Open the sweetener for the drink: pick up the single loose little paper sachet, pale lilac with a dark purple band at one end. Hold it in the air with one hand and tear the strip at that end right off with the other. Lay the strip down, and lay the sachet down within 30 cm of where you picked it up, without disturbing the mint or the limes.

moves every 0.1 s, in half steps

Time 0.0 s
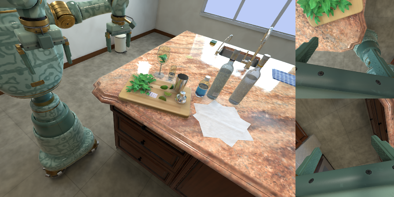C544 R424580361500600500572500570110e360529329 L472589435500600501428501430110e459551505

R499500501500500500460 L500500500500500500460
R499500501500500500460 L507502499500498500460
R500500500500500500460 L520508495500496500460
R500498500500500500460 L543518487500492500480
R500498500500500500463 L569530480500488500500e516498474
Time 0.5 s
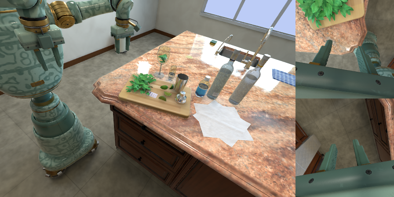C544 R424580362500600500572500570035e360529329 L477591434500600501431500428054e460550503

L584538476500486500500
L593542473500484497500
R497500500 L596542473500484497500
R497500500 L596542473500484497500
L593544473500482497500
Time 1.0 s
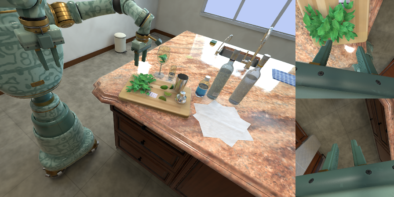C544 R424580361500600500572500570028e360529329 L501602426499600501442500419054e467548490

L590550476497482497500
L584562479497484497500
L574572480500484497500
L563582482500484497500
L550590486500484497500
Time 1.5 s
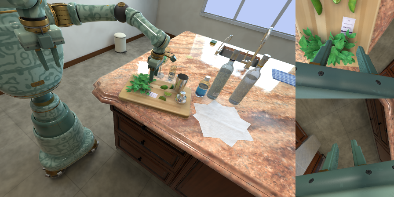C544 R424580361500600500572500570028e360529329 L523623419499600500457500410054e472554471

L536590491499488496500
L523582495
L513564499e504528472
L504542499e500518486
L500522500e500510497
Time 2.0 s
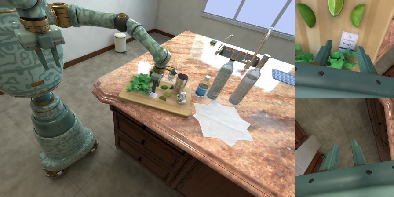C544 R424580361500600500572500570028e360529329 L528641418500600500460500408054e473564462

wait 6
L499498499
hold
hold
hold
L499500499
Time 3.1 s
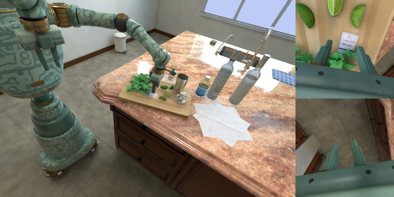C544 R424580361500600500572500570028e360529329 L528641417500600500460500408054e473564462

L497504497
L496506496
L496506493
L496506493
L496506496
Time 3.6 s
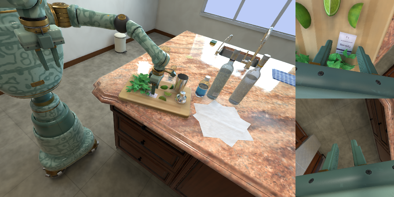C544 R424580361500600500572500570028e360529329 L527643416500600500460500408054e473565461

L496508496
L496508496
L497508497
L499508499
L499510499
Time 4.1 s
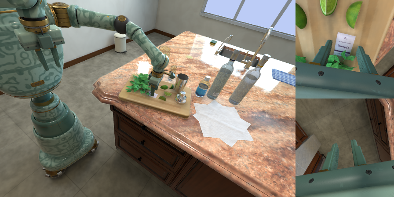C544 R424580361500600500572500570028e360529329 L526646415500600500460500408054e473567460

L500510500
L500508500
L499508501
L499510501
L499510501
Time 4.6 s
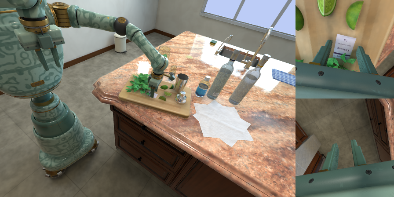C544 R424580361500600500572500570028e360529329 L526649415500600500460500408054e473568459

L500508500
L500508500
L500510500
L499510501
L497510500
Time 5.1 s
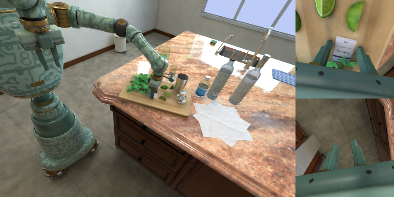C544 R424580361500600500572500570028e360529329 L527651415500600499460499408054e473570458

L499498501
hold
hold
hold
hold
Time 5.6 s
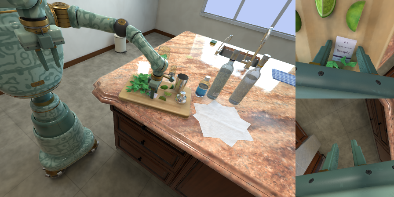C544 R424580361500600500572500570028e360529329 L526651415500600499460499408054e473570458

L500500500
L499500499500500500482
hold
hold
hold
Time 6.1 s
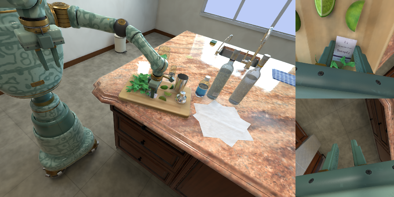C544 R424580361500600500572500570028e360529329 L526651415500600499460499408041e473570458

R500502503501500499500 L500498500500502497500
R507506507504502496500 L501492501496502490494
R514512515507506493500 L503488500492500480500
R525522526513510488500 L504484499487500471500
R534530534519512485500 L506484495486500467500
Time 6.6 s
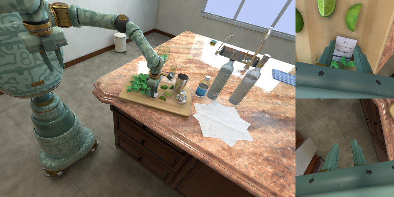C544 R428583365505600506574492567028e361533327 L527649415514599494460500408041e473566467

R538534535522512482500 L507486493484500466500
R541534535522512479500 L513488491484502468500e493502548
R541534535522514479500 L522488488488502476500
R540532537523514481500 L526484490493502484500
R540532537523514481500 L522470491499504496500
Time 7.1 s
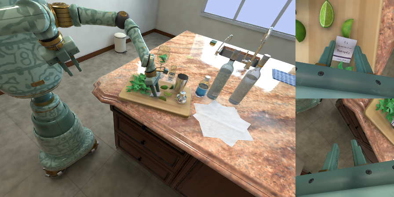C544 R439592374524594524578467553028e364548324 L532645412537591483459500409041e472565476

R538534535522514479500 L516456493504508507500
R540532537522514479500 L506446497509514519500
R541532535522514479500 L494446497512520527500
R541532535522514479500 L478452491512524530500
R541530535523514481500 L465462483512524530500
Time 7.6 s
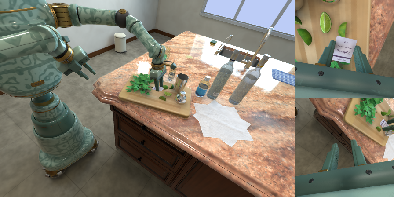C544 R450601384543582537576444534028e366564323 L532632411519597485446498416041e473562471

R541528532523512481500 L455474482512524527500
R543528531522514479500 L448484480513524529500
R544528533522514479500e505572520 L447492478513522529500
R547526533522514479500e506572527 L446498477513522529500
R549524528522514479500e505568531 L447500478513524529500
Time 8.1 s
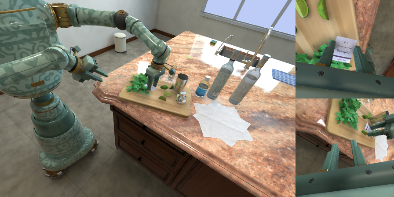C544 R462609393561564546568427511028e368582328 L519629405490599496430490429041e473561459

R547522530522514479500 L447498478513524529500
R549522528520514481500 L446498477512522527500
R550522527520514481500 L446498477512522527500e492528439
R552520526522514479500 L447498478513524529500e485538432
R550520524520514481500 L450500479512522527500e481536430
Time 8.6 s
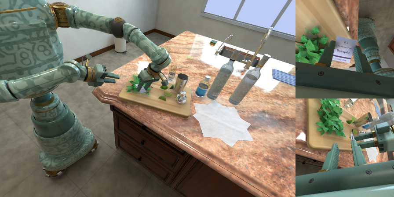C544 R475615401577542548554417488028e370598340 L504628399465593512420477445041e471567442

R547518524515512486500 L455498482512520524500e474528431
R543516523510508490500 L461498487509516519500e481522441
R538514520 L472500491505510511500e487512468
R531512515 L482500495503506506500
R521510511 L490498498
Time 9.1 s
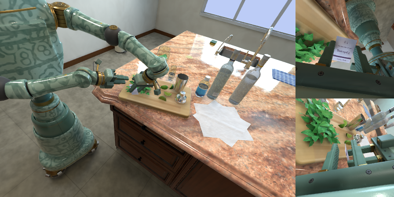C544 R486620406582533547547414478028e374601353 L495629395454586523417468454041e467571431

R513504505 L497498500501500501500
hold
hold
hold
hold
hold
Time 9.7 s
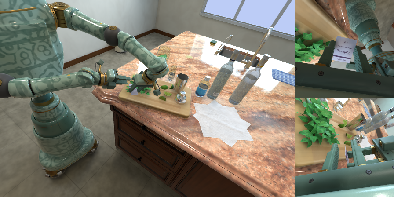C544 R488621407582533547547414478028e375600355 L495628395454585523418468453041e466572430

R506508500
R513514496
R513514493
R510510490
R506506492
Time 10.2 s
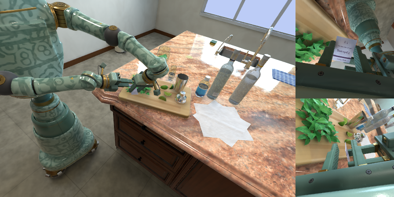C544 R491624405582533547547414478028e377599358 L495628395454585523418468453041e466572430

hold
hold
hold
hold
R497498503
hold
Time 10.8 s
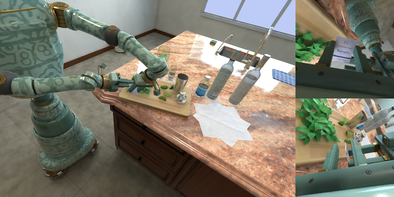C544 R491624405582533547547414478028e377599358 L495628395454585523418468453041e466572430

hold
hold
R499500501500500500472
hold
hold
hold
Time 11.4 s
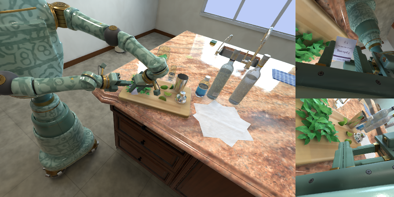C544 R491624405582533547546414478000e377599358 L495629395454586523418468453041e466572430

R499498501500502500500
R498498504499504501500
R497498506494506503500
R497498508493510504500 L499498499
R494496508494512503500e499504501
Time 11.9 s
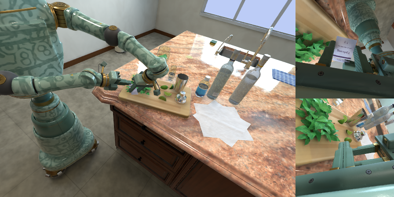C544 R491624406584535541547414478000e377599358 L495629395454586523417468453041e466572430

R491492511496510501500
R487488507496506501500
R481488506499504501500
R483490502
R490494501500502500500
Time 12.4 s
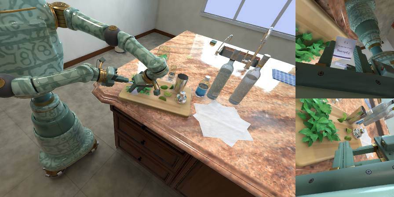C544 R487621408586537536547414478000e375602357 L495628395454585523418468453041e466572430

hold
hold
hold
Re503492494
Re509478486
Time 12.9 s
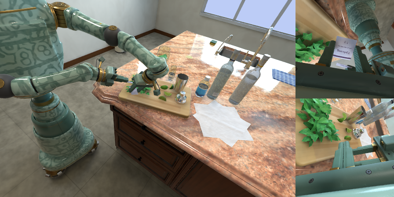C544 R487621408586537535546414477000e375602357 L495628395454585523418468453041e466572430

Re511470482
R500500500e512468483
R499506499501500501500e507478490 L504498502499498499500
R496514498504500504500 L511498503499492496500
R494522500512502507500 L521498505499486490500
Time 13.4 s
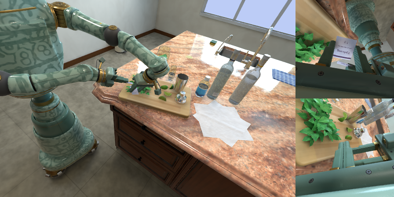C544 R487623408585538535547415476000e377596354 L496628395454586522418469451041e466571430

R494528500524506514500 L532498508501478483500
R496534498528506518500 L541496508501474480500
R496536498531506518500 L545496510498472480500e511500517
R494536500532508519500 L546496509498472480500e506502519
R494536500532508519500 L545496510499472479500
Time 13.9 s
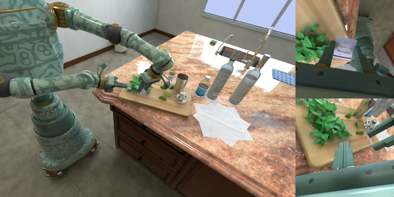C544 R486632408582541541557433453000e376599355 L507628397465593511428481433041e468570435

R494534500532506519500 L545496510499472479500
R494536500532506519500 L544498509499472479500
R494536505532508519500 L544504509499470479500
R497534511531508518500 L544510509499470479500
R498530513521504513500 L539518510498472480500
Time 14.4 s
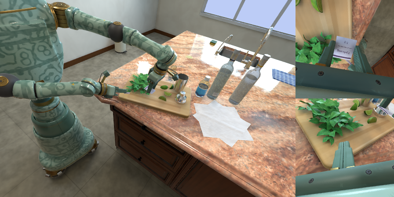C544 R485642409577542548563461433000e375603360 L519629400481598504447493415041e470569439

R500530508510502507500 L534526507498472480500
R498522507e504498516 L525534504501472480500
R497512503e506488500 L517540503501472480500
R499506499e507488496 L507548502498478483500
L503556503498486489500
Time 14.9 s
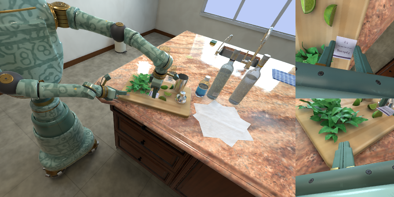C544 R485646410577542549563465430000e376602363 L525637401496600501468500405041e472572447

L501550501500492494500
L499540499
L499526499
L501514501
L501506501
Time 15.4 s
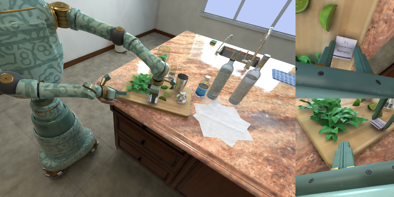C544 R485646410577541549563465430000e376602363 L525649401500600501473501404041e471577446

L500502500
hold
hold
R500500500500500500500 L500500500
hold
hold
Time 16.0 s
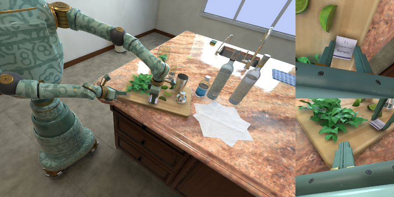C544 R485646410577540549563465430000e376603363 L526649401500600501473501404041e471578446

hold
hold
R500500500500500500526 L500502500
L500506500
L497508500
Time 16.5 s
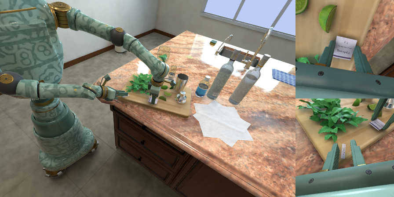C544 R485646410577541549563465430026e376603363 L526650401500600501473501404041e470578445

R499498501 L499508501
L499510501
L500510500
L500498500
hold
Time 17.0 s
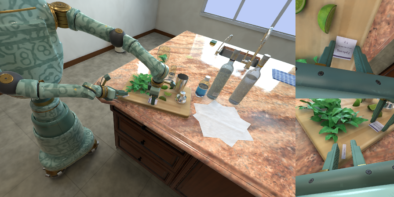C544 R484646410577541549563465430026e376603363 L525651401500600500473500404041e470579445

hold
R499498501
hold
hold
L499500501500500500510
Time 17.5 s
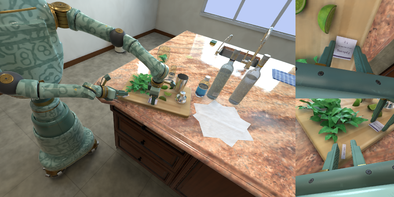C544 R485646410577541549563465430026e376603363 L526651401500600501473501404041e470579445

L497500500500500500509
hold
R494492497 L499492499
R486484491 L500484500
R474474484e494476435 L500470500
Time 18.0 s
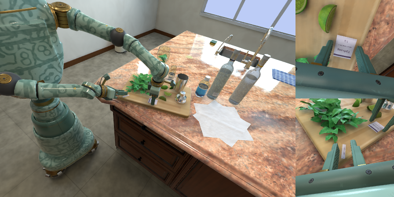C544 R484645410577541549563465430026e376601359 L526650401500600501473501404050e471578446

R461464479e483480423 L497458500
R454458474e470496424 L496444501
R453454473e463510431 L493436504
R454456472e461512441 L483432508
R457460472 L473432512499500501500
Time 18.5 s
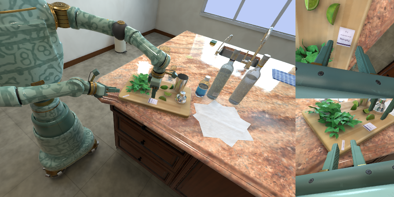C544 R473634402577541549563465430026e368600340 L524635402500600501473501404050e473570453

R465468480 L473446512
R478480488 L478466509
R489490494 L489482505
hold
hold
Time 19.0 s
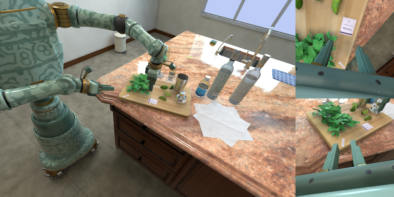C544 R467630399577541549563465430026e364601334 L520626404500600501473501404050e473566460

hold
hold
hold
hold
hold
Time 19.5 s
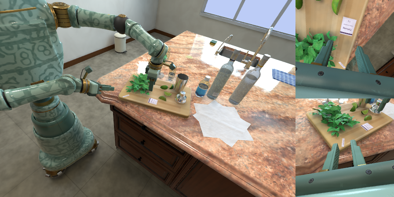C544 R467630399577541549563466430026e364601334 L520626404500600501473501404050e473566460

hold
hold
hold
hold
hold
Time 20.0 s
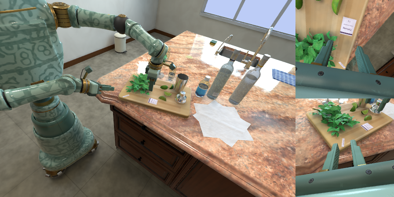C544 R467630399577541549563466430026e364601334 L520626404500600501473501404050e473566460

done
